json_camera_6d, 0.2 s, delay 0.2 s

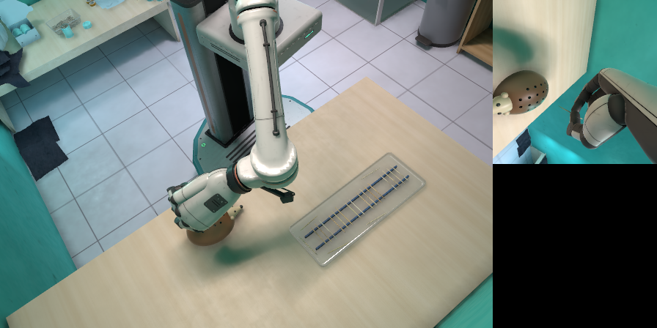R -144 81 960, -52 -12 85, -59 77 -25, 0, tips 25 59 155, 27 74 156, 9 64 89, -15 60 79, -31 59 73. Base. Camera 954, -11 -54 -83
{"arm": {"position": [-0.144, 0.081, 0.960], "rotation": [0.622, 0.626, 0.470, -0.587, 0.770, -0.249], "gripper": 0.000, "thumb": [0.025, 0.059, 0.155], "index": [0.027, 0.074, 0.156], "middle": [0.009, 0.064, 0.089], "ring": [-0.015, 0.060, 0.079], "little": [-0.031, 0.059, 0.073]}, "base": [0.000, 0.000, 0.000]}

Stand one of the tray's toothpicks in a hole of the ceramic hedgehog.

{"arm": {"position": [-0.167, 0.087, 0.981], "rotation": [0.558, 0.586, 0.588, -0.572, 0.785, -0.240], "gripper": 0.000, "thumb": [0.028, 0.079, 0.143], "index": [0.030, 0.057, 0.146], "middle": [0.009, 0.064, 0.089], "ring": [-0.015, 0.061, 0.079], "little": [-0.030, 0.059, 0.073]}, "base": [0.000, 0.000, 0.000]}
